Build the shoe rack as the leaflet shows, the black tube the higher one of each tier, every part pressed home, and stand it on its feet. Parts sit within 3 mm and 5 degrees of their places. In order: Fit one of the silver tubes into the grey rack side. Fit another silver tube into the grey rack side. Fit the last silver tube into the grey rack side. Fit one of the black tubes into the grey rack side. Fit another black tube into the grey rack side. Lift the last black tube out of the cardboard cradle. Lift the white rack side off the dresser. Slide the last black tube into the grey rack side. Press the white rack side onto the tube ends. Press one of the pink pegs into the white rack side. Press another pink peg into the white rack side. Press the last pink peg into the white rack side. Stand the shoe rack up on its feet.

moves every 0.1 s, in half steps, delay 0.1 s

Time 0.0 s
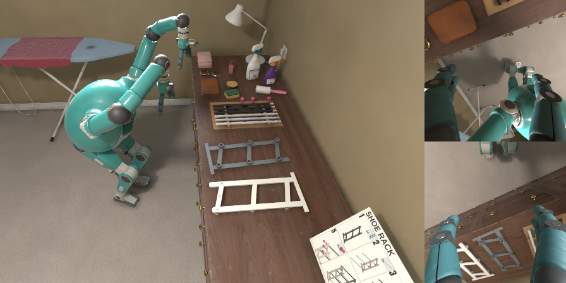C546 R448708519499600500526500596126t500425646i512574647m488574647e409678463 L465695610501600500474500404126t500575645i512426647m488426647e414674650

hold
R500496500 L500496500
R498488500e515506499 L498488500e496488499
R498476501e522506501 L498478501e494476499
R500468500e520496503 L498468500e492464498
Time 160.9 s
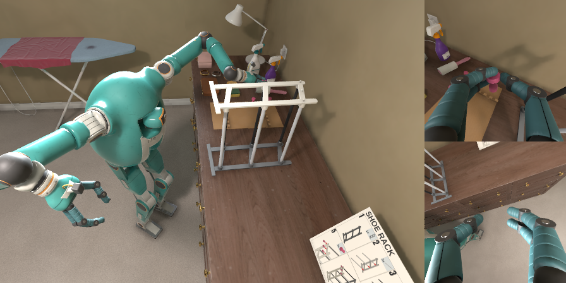C546 R430662343558581505489514402042t500470646i512529646m488529646e349662372 L580688557586540533542483411009t500516645i512496643m488483648e496659604

L530410454498518501500
L531408456498516501500
L533408457500516502500
L533410450500518500500
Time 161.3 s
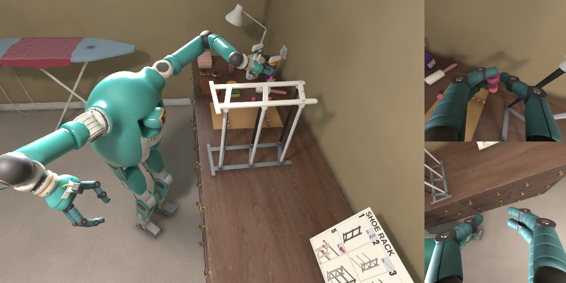C546 R430662343558581505489514402042t500470646i512529646m488529646e349662372 L587668547588542522531483406009t500516645i512496643m488483648e501657599

L530416444500520500500
L528424437501522496500
L525430430501526494500
L522440419502530492500
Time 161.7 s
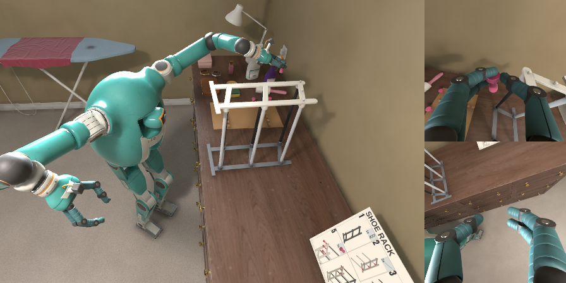C546 R430662343558581505489514402042t500470646i512529646m488529646e349662372 L593651533591540507514483403009t500516645i512496643m488483648e507656590

L518452410503532488500e522488462
L517468405505532487500e522494462
L520478402505534489500
L522494400506534491500
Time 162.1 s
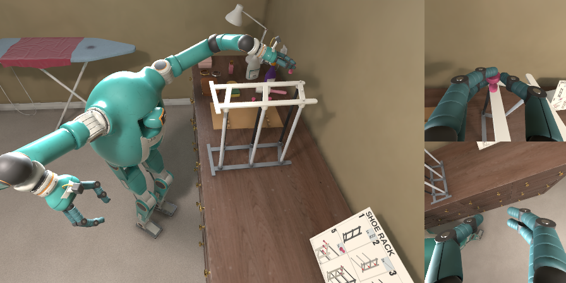C546 R430662343558581505489514402042t500470646i512529646m488529646e348662372 L597642512593533485489486402009t500516645i512496643m488483648e513655581

L522506400508534492500
L524516403510532492500
L524524409512530493500
L521528421512526495500
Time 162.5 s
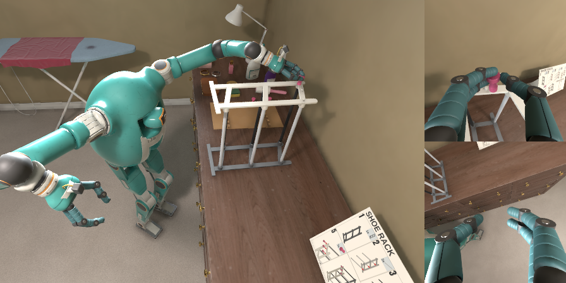C546 R430662343558581505489514402042t500470646i512529646m488529646e348662372 L602645490589530466465495406009t500516645i512496643m488483648e518658571

L518526434509520496500
L512520449507516498500
L509514463506512499500
L505506481
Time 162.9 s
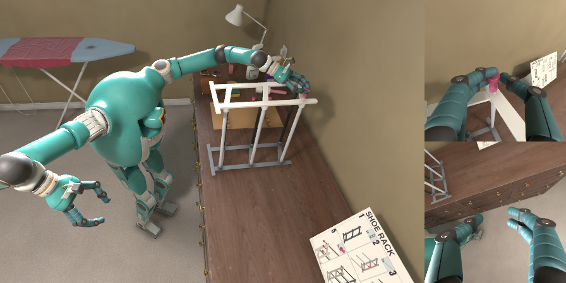C546 R430662343558581505489514402042t500470646i512529646m488529646e348662372 L604649478585531457454502411009t500516645i512496643m488483648e521660564

L501502494500502498500
hold
hold
L499500504499500496500
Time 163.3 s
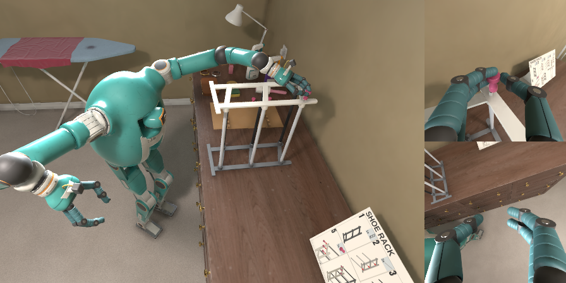C546 R430662343558581505489514402042t500470646i512529646m488529646e348662372 L605650477585530456453503412009t500516645i512496643m488483648e521660563

L494502507500500490500
L494502509500500490500
L496502507500500492500
L497504503501500496500
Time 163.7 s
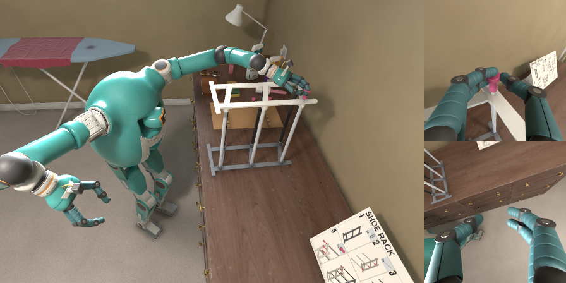C546 R430662343558581505489514402042t500470646i512529646m488529646e348662372 L604650479586525456453506412009t500516645i512496643m488483648e520662566

L500504500
L500504500
L500508500
L500510500
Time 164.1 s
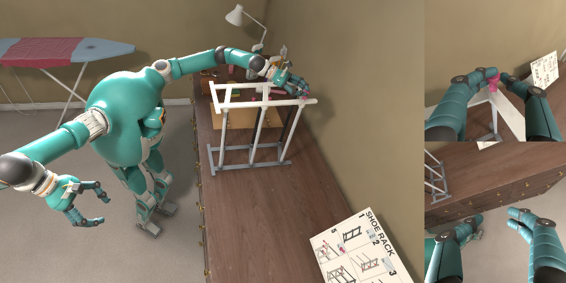C546 R430662343558581505489514402042t500470646i512529646m488529646e348662372 L604651479586525456453506412009t500516645i512496643m488483648e520662567

L500510500
L502510500
L502512500t500500501i500502500
Lt500500502i500503500
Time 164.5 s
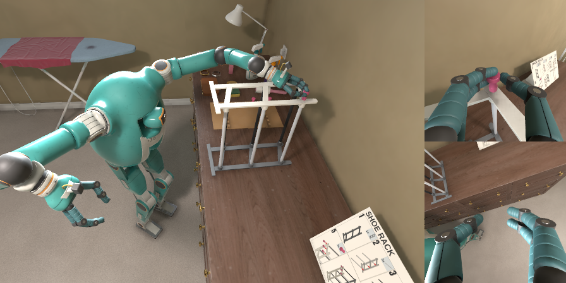C546 R430662343558581505489514402042t500470646i512529646m488529646e348662372 L603652479586524456453506412009t500516645i512497643m488483648e520663567

L502512500t500499502i500504500
Lt500497501i500502501m500506498
Lt500494499i500500501
L504510501t500492497
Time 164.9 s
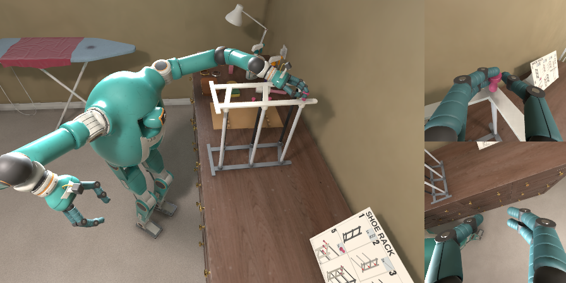C546 R430662343558581505489514402042t500470646i512529646m488529646e348662372 L603652479586524456453506412009t500518648i512499644m488485647e520663567

L506512501
L505516503
L505518503t500498498i500501500
L505520503t500497497
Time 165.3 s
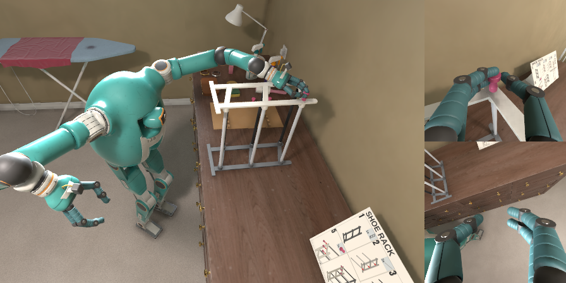C546 R430662343558581505489514402042t500470646i512529646m488529646e348662372 L604653479586523455453506412009t500517647i512499644m488485647e520663567

L505522503t500497496
L505526503t500495496i500499501
L505528503t500492496
L505530503t500489497m500504499
